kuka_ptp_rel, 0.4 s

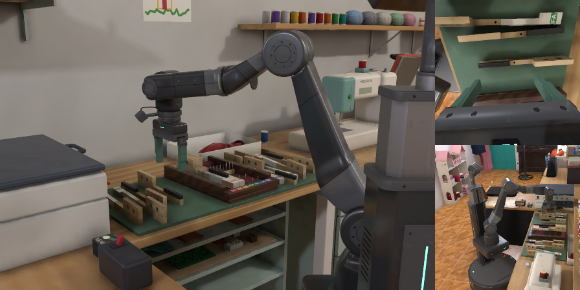R joints -66 35 62 0 83 -64, 347 483 113, 1 0 -100, 77 64 1, 103. Torso joints 226. Base. Camera -905 351 469, 97 0 -24, 0 -100 0

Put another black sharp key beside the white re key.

PTP_REL {A1 -8.12, A2 -1.14, A3 4.24, A4 -0.02, A5 -3.08, A6 8.13}
